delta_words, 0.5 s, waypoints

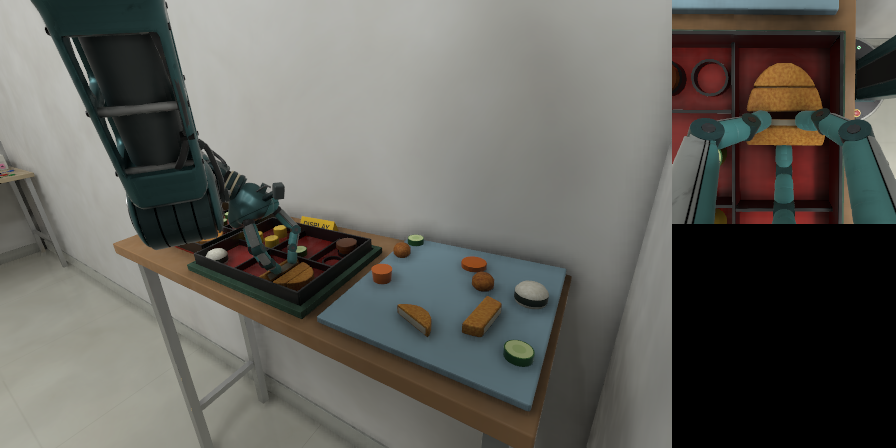R -135 312 586, 35 90 -27, -88 22 -43, 32, tips 0 -24 152, 19 11 152, -23 13 153. Base. Camera 345, -3 38 92, 100 9 0

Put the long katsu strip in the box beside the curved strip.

R right 0 tipaway 0 open 9t500495501i506503501m498501500 B500500499
